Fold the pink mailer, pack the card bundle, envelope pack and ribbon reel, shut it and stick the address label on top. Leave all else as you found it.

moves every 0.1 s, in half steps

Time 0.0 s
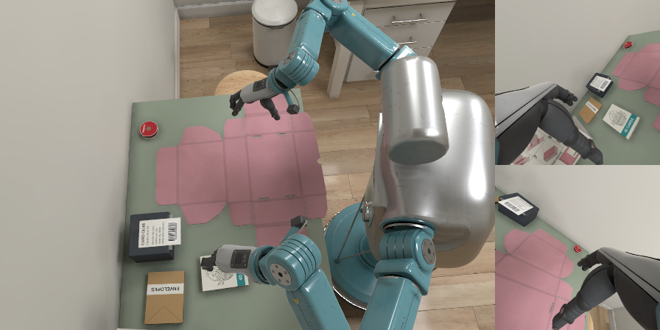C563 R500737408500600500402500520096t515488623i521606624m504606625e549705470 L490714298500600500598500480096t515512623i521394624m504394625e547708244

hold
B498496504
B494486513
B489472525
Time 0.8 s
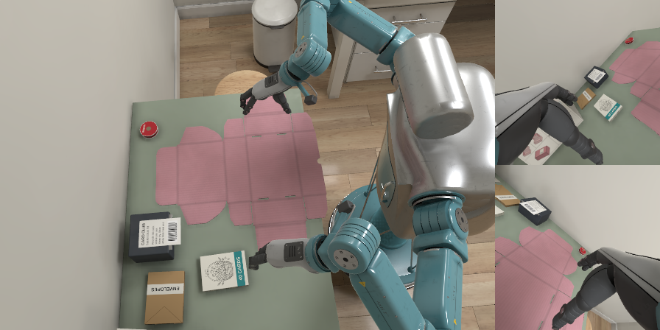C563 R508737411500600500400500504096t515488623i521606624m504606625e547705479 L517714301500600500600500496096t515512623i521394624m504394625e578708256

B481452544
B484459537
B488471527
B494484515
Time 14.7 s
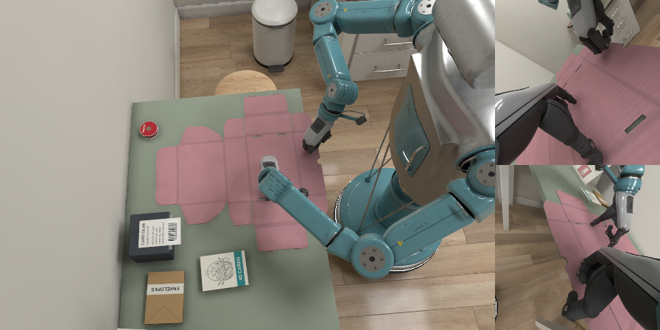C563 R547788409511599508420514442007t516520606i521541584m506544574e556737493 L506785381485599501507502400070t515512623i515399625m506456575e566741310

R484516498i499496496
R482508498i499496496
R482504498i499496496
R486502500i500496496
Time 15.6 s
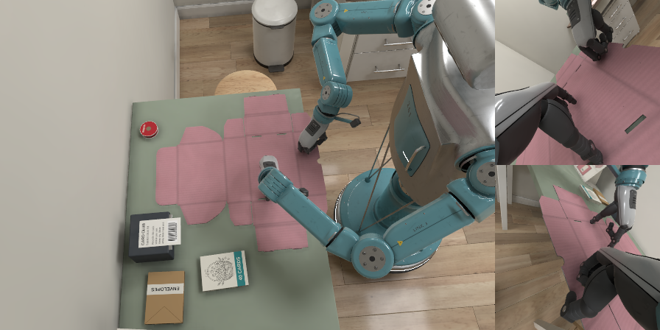C563 R543790408511599508420514442005t518518607i520533577m506544574e556737493 L506785381485599501507502400070t515513623i515399625m506456575e566741310

R486494500482500525500
R489490500478500532500 Lt503492503
R492488500478500532500
R493486501478500532500
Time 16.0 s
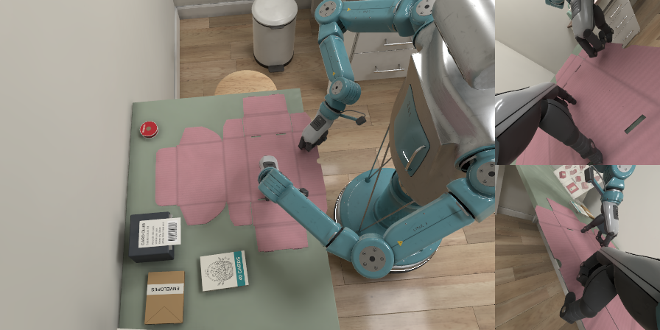C563 R542788408491599493420489442007t518517608i520533577m506544574e563741499 L506785381485599501507502400069t515512623i515399625m506456575e566741310

R494484500478500532500e534516531
R496484501478500532500
R496482501478500532500
R496482501479500530500 Lt504493502i503511502
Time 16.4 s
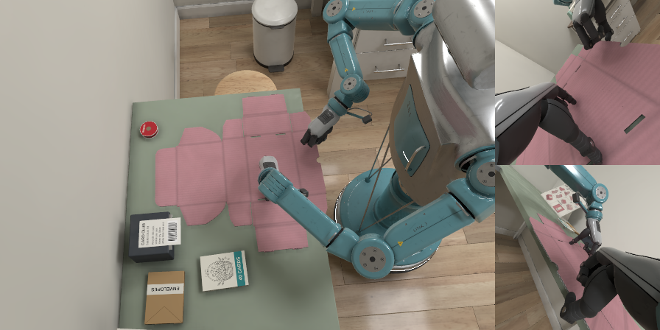C563 R542785408469593478425462446006t518517608i520533577m506544574e571745506 L506785380485599501507502400069t515512623i514399625m506456575e566741310

R494480500481500526500
R492478500485500519500
R489476500493500512500 Li503511503
R484472498496500507500 Lt506494502i504511503
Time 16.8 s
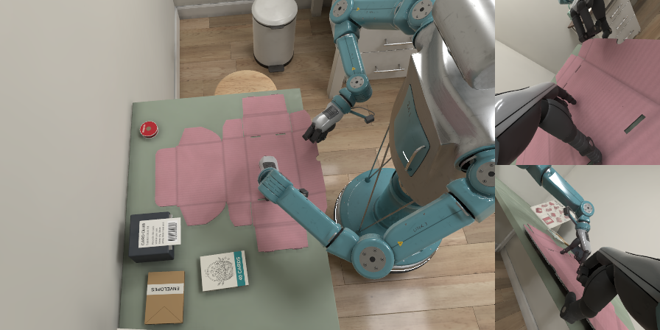C563 R541781408458585469431447450006t518517608i520533577m506544574e576748509 L506785381485599502507503400069t515512623i515399625m506456575e566741310

R479470498 Lt503493502
R473472498
R472476496 Lt505493501
R477484496 Lt505492502
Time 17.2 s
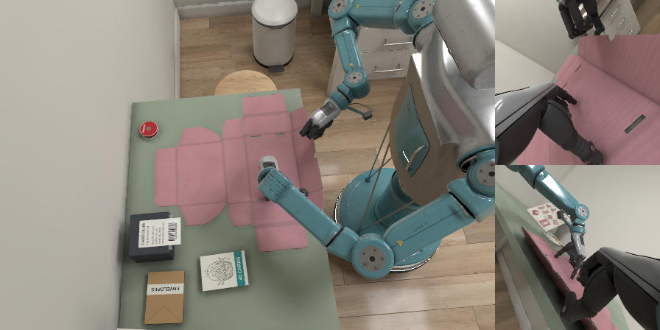C563 R538775408456584468432446451006t518518607i520533577m506544574e574745509 L506785380485599501507502400070t515513622i515400625m506456575e566741310

R484494498
Re493494498 L504530496497500497500
hold
hold
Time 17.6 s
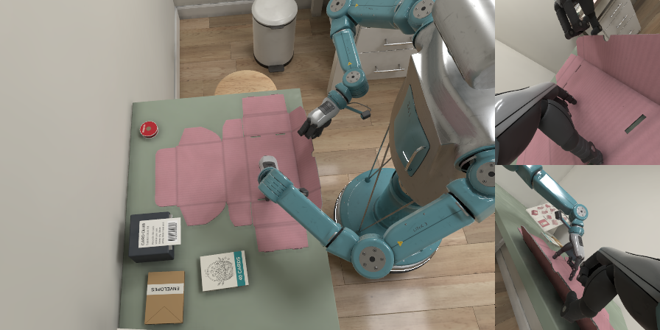C563 R537774408456584468432446451005t518518607i520533577m506544574e573744509 L506785380485599501507502400070t515513622i515400625m506456575e566741310

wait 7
Lt505491502
hold
Lt505492502
Lt505494501
Lt504496500
hold
Lt505496500
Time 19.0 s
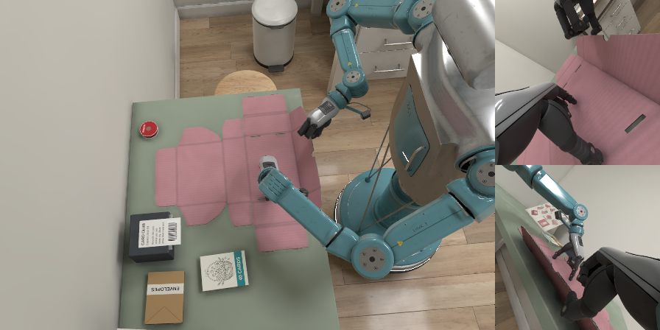C563 R537774408456584468432445451005t518518607i520533577m506544574e573744509 L506785380485599501507502400069t516512622i516400625m506456575e566741310

Lt505496501
hold
Lt505495501
Lt503495501
Li503510502
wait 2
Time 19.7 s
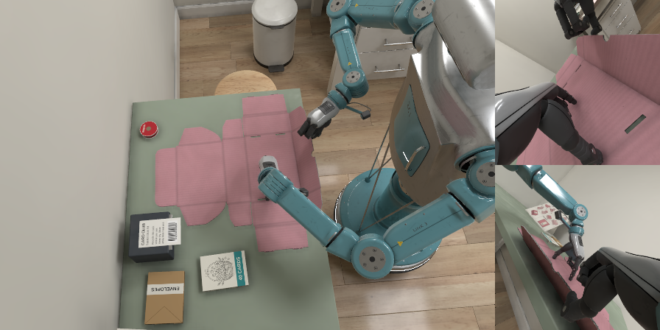C563 R537774408456584468432445451005t518518607i520533577m506544574e573744509 L506785380485599501507502400069t516512622i516399625m506456575e566741310

R479492498500498500500 Lt504495501
R463482499
R455484499501498499500
R453492497503500497500
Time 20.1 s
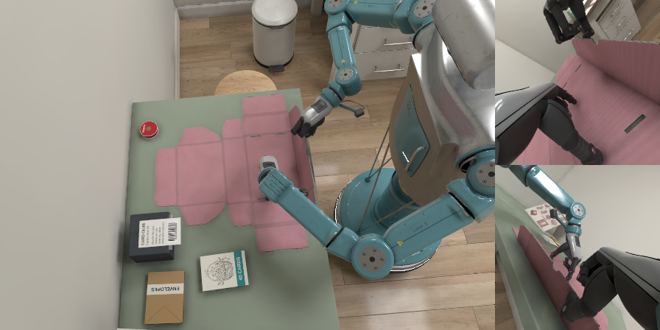C563 R531771407457584468432447449005t518519607i520533577m506544574e571741509 L506785380485599501507502400069t516512622i516399625m506456575e566741310

R453500497
R456506497503500497500
R455514496507500490500e475478488
R452516496510500485500e467470482
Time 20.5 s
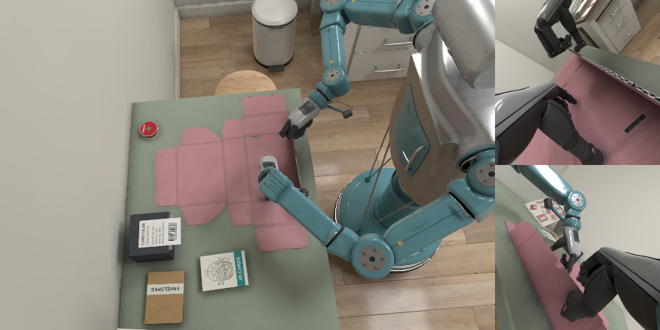C563 R523773406462588471430452448004t517519606i520533577m506544574e566738507 L506785380485599501507502400069t516512622i516399625m506456575e566741310

R451520497512500483500e467472479
R452524496512500483500
R456528497513500482500
R462530497512500483500
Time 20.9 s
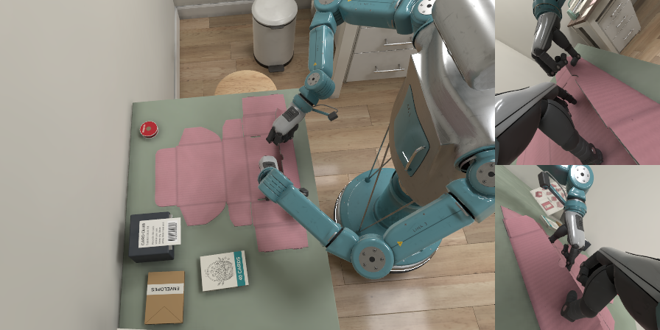C563 R515777405473594479425466444004t518519606i520533577m506544574e560733502 L506785380485599500507502400069t516512622i516399625m506456575e566741310

R475520499507500490500
R490508501
R514492503495500510500
R541476506487500521500
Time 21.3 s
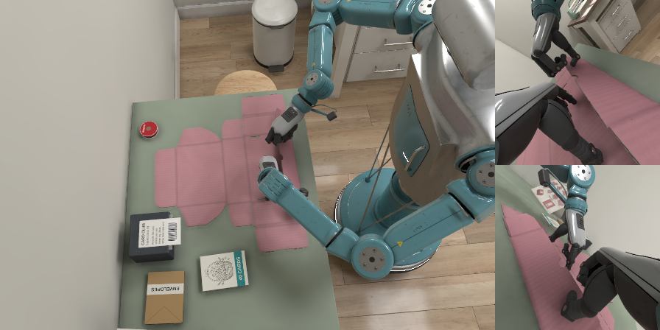C563 R516776406471593479425464444004t517520606i520533577m506544574e559732501 L506785380485599501508502400069t516512622i516400625m506456575e566741310

R573478508484500521500e543532534
R590482509488500514500e540528531
R565470508501496499500e512492519
R529458508515490486500e484450509
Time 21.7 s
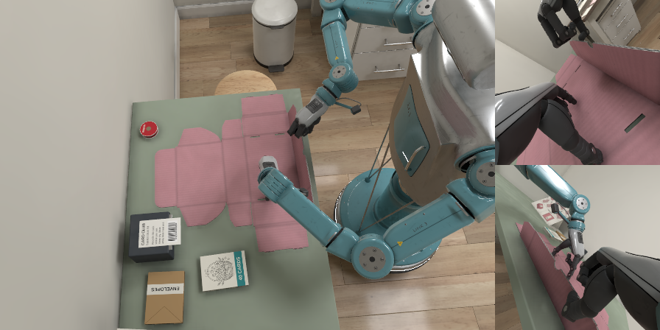C563 R531770408467591475429458444004t516520606i520533577m506544574e565735507 L506785380485599501507502400069t516512622i516400625m506456575e566741310

R502464511517478486500e484432515
R488480519516468491500
R478490523513466496500
R475494520511464500500
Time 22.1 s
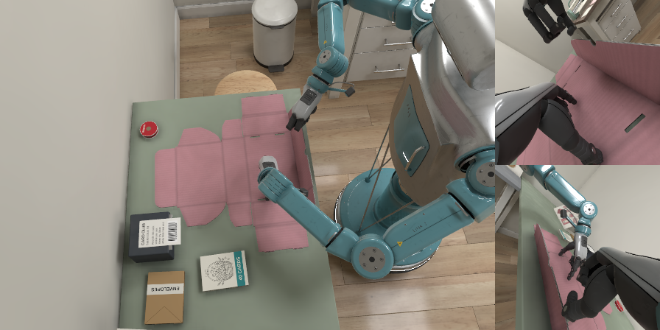C563 R529766412476595480442469425004t516520606i520533577m506544574e564722512 L506785380485599501507502400069t516512622i516400625m506456575e566741310

R475498520510464499500
R474498522510464499500
R474498522508464500500
R475500523510464502500e494438497
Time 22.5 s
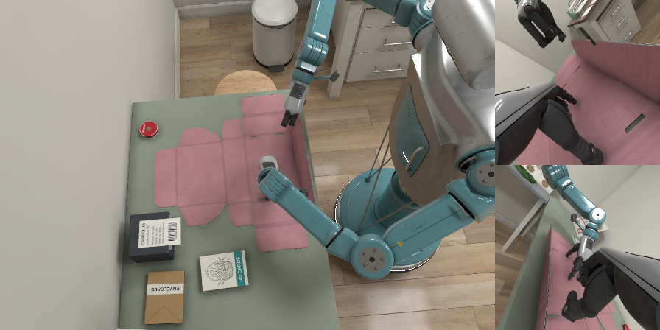C563 R525765416481596480462474411004t516520606i520533577m506544574e565711514 L506785380485599501507502400069t516512622i516400625m506456575e566741310

R472500523510464502500
R470500523511466500500
R465502524511466500500
R459502527514466500500
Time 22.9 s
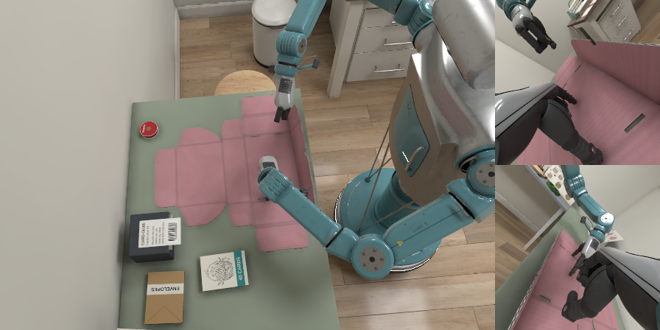C563 R518765421484597484486481403004t516520606i520533577m506544574e563705512 L506785380485599501507502400069t516512622i516400625m506456575e566741310

R445510532517480501500
R429518536520498501500e475496471
R424522533517516501500e475488471
R428522529516530502500
